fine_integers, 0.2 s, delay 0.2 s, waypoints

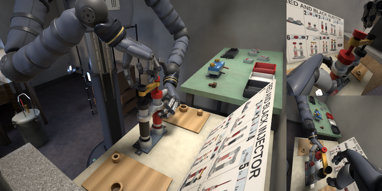R 465 -37 278, -2 1 -100, 29 96 1, 47, tips 15 16 125, 24 78 125, 7 78 126, -10 40 66, -22 39 59. L 426 48 105, 7 -82 -57, -100 -9 0, 32, tips 16 -24 124, 25 -71 125, 6 -71 125, -10 -43 56, -22 -42 51. Base. Camera 883 -253 475, -78 41 -47, 49 87 -6
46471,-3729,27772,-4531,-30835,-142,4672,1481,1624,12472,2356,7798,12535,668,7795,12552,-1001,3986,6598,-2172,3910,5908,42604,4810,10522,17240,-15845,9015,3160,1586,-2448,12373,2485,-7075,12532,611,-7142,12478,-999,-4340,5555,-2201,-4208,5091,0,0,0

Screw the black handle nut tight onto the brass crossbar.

49400,-4859,25994,-9522,-26739,-2079,5127,1487,1341,12468,2354,8037,12530,664,8028,12546,-993,4037,6530,-2156,3922,5869,42490,5332,10934,17252,-15854,9015,4432,1603,-1592,12382,2457,-7868,12546,611,-7925,12487,-1005,-4254,5744,-2132,-4109,5247,-1,3,0
